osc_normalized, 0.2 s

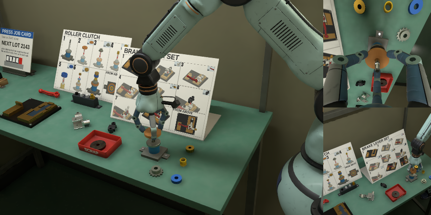R 495 137 99, 0 0 -100, 22 97 0, 51, tips 0 -32 147, 29 17 146, -30 17 146. Base. Camera -124 800 714, 56 -65 -50, -78 -62 -7

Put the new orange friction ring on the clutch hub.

[0.000, 0.001, -0.111, 0.000, 0.000, 0.000, 0.49, 0.000, 0.000, 0.000, 0.000, 0.000, 0.000, 0.000, 0.000, 0.000, 0.000, 0.000, 0.000]
